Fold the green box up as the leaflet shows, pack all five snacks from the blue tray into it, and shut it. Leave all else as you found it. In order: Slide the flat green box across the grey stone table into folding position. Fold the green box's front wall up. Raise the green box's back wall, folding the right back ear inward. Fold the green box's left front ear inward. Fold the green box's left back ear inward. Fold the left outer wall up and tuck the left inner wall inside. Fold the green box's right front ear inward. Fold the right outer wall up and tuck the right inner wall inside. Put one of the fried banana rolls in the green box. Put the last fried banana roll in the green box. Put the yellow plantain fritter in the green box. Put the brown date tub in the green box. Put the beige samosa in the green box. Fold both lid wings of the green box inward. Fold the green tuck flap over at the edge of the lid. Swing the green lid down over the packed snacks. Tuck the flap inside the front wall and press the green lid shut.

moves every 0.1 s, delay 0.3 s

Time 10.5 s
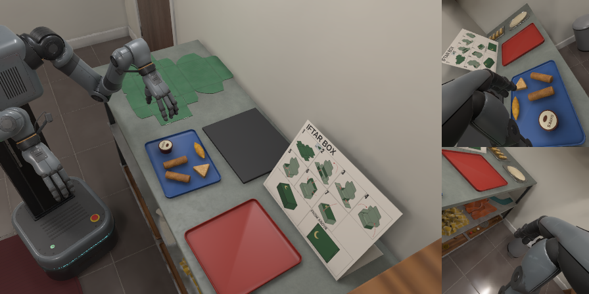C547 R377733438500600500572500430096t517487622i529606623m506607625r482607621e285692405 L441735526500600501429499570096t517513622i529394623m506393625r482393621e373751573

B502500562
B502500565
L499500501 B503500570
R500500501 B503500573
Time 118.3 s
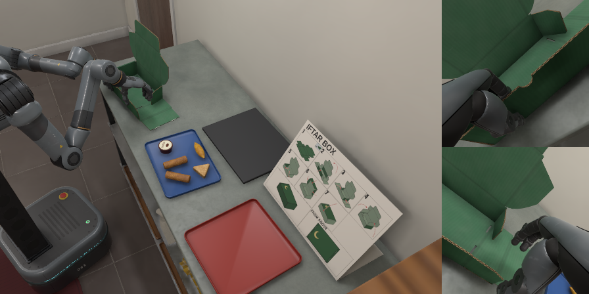C547 R412755560500600500581500558066t517505623i527588625m506588625r484588621e357764487 L376776605500600500413500450000t517461623i524447625m506448624r487450621e268744616

hold
R501522502500499500500
R503542504t500498500i500502500m500502500r500502500
R514540510500499500500t500493500i501507500m500507500r499507500 Lr501507497
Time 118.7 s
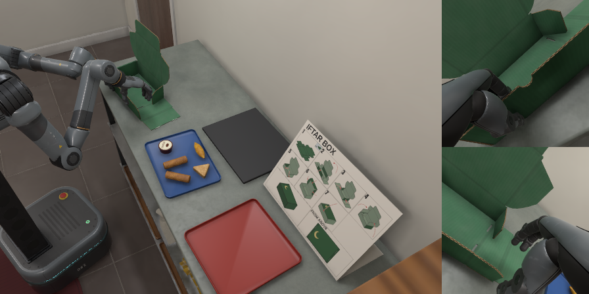C547 R412754560500600500581500558066t517505623i527588625m506588625r484588621e357764487 L376777605500600500413500450000t516461623i524447625m506448624r487451621e268744617

R525524519t500498500i500502500m500502500r500502500
R527512525t500495500i501505500m500505500r500505500
R520504527t500491500i501509500m500509500r499509500 Lm500506497r501507496
R509500526t500485498i501511500m500515500r499513500
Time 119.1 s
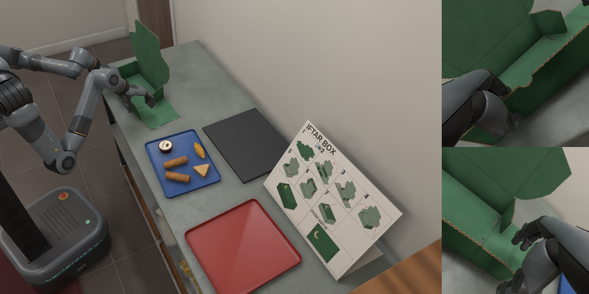C547 R416768563500600500580500560074t517501624i528592625m506592625r483592621e355764485 L376777605500600500413501450000t516461623i524447625m506448624r487451621e268744617

R499500524t501487497r499510500 L499505500
R493500521t501491497i501505499r499506500
R491500520t502495498
R489501520t502499499i500503499e505498507
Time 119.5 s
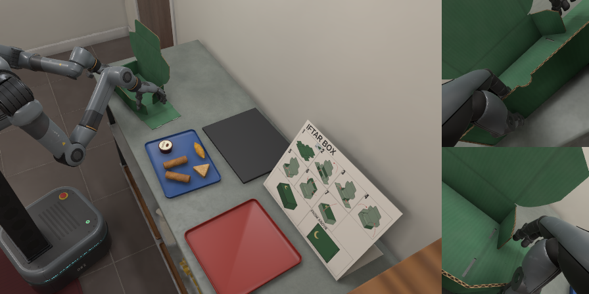C547 R422770574500600500580500560096t516488622i529602625m506604625r482603621e360762493 L376777605500600500413501450000t516461623i524447625m506448624r487451621e268744617

R487501519t503501500e506497505
R485501520t503503501e507497506
R484500523t505503502i500502499e504497509
R482500525t512502503e501497513
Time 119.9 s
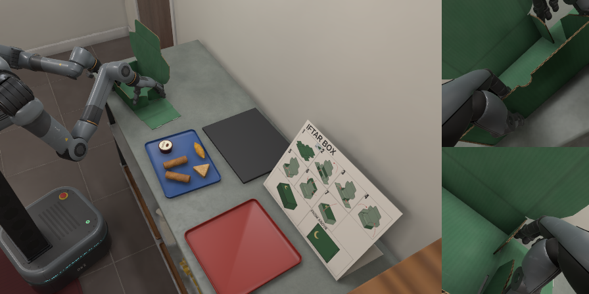C547 R418770582500600500580500560096t515481619i529605624m506607625r482607621e361761496 L376777605500600500413501450000t516461623i524447625m506448624r487451621e268744617

R484500521t513499501e503497510
R499501501t507498500e505499497
R515501482i500503499
R522501472i500502499
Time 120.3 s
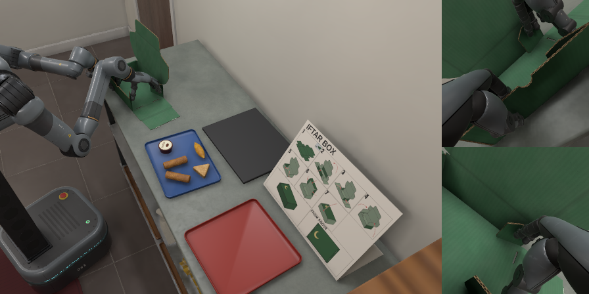C547 R411770591500600500580500560096t518488622i529604624m506607625r482607621e363760500 L376777606500600500413500450000t516461623i524447625m506448624r487451621e268744617

R521500472t497508502i500498501m500497500r500497500
R519500472502496499500t495511501i499492501m500491500r501491500
R517500473504492499500i499486501m500488500r501489500
R512500478506488498500t497510500i499488500m500488500r501489500
